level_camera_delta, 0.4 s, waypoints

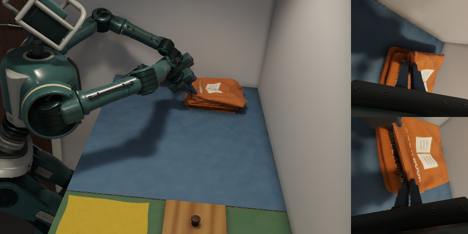R 140 835 1607, 62 71 34, 76 -65 -4, 6. L 143 835 1746, 64 75 18, 76 -64 -4, 7. Base. Camera 1708, 4 51 86, 100 -8 0

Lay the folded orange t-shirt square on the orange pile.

R486501499500500500498 L491501500500500500497 B500500500
